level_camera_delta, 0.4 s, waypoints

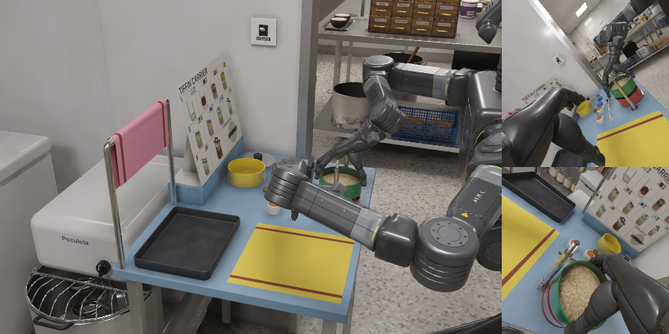R 252 715 1332, -1 100 -4, -94 0 34, 96, tips 16 -17 120, 22 114 120, 4 111 123, -12 107 121, -28 106 102. L 104 614 1081, 6 86 50, -10 50 -86, 96, tips 15 12 123, 21 -106 124, 4 -106 125, -13 -107 122, -28 -104 102. Base. Camera 1642, 0 45 89, 100 0 0

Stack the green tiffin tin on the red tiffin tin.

R499509501500500501500t497509502i499487505m500490502r502494502l500500499 L500500500 B500500500
